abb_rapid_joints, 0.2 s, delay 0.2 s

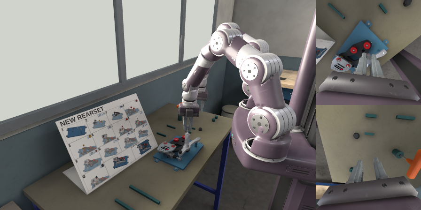R joints 30 14 37 106 0 23 60, 340 -351 100, 0 0 -100, 100 0 0, 33. L joints -42 25 28 93 -1 34 148, 356 -76 117, 0 1 -100, -96 -27 0, 15. Torso joints 733. Base. Camera 216 825 623, 29 -87 -39, -95 -32 0
T_ROB_R: MoveAbsJ [29.9,14.5,37.3,105.6,0.0,22.7,60.0], vmax, fine, tool0;
T_ROB_R: g_MoveTo 32.6;
T_ROB_L: MoveAbsJ [-41.9,25.3,28.4,92.5,-0.5,33.9,148.1], vmax, fine, tool0;
T_ROB_L: g_MoveTo 14.6;
Set_torso [733.4];
Set_base [0.0,0.0,0.0];

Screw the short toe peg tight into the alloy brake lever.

T_ROB_R: MoveAbsJ [29.8,14.6,37.3,105.4,0.0,22.7,60.0], vmax, fine, tool0;
T_ROB_L: MoveAbsJ [-49.4,23.3,31.7,97.0,-0.6,27.9,164.9], vmax, fine, tool0;
T_ROB_L: g_MoveTo 0.1;
Set_base [-0.1,0.1,0.0];
